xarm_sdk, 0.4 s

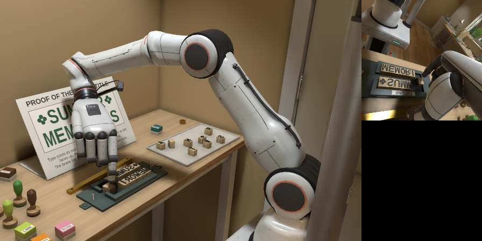R 534 164 52, -11 5 -99, -92 38 12, 67, tips 21 6 177, 21 127 178, 9 62 106, -14 57 94, -30 55 85. Base. Camera -209 731 571, 60 -71 -37, -75 -66 5
arm.set_servo_cartesian([534.2, 163.7, 51.7, 172.8, 0.4, -112.8])
arm.set_gripper_position(418)
arm.move_thumb(21.3, 6.1, 176.6)
arm.move_index(21.3, 126.8, 177.9)
arm.move_middle(8.6, 61.9, 105.6)
arm.move_ring(-14.1, 57.1, 93.8)
arm.move_little(-30.4, 55.1, 84.8)
base.move(0.0, 0.0, 0.0)

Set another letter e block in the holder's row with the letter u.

arm.set_servo_cartesian([527.3, 163.9, 55.9, 172.8, 0.3, -112.8])
arm.set_gripper_position(415)
arm.move_thumb(21.3, 6.2, 176.6)
arm.move_index(21.5, 126.5, 178.3)
arm.move_middle(7.8, 61.9, 105.6)
arm.move_ring(-14.1, 57.2, 93.5)
arm.move_little(-30.1, 55.1, 84.8)
base.move(-0.1, 0.0, 0.0)
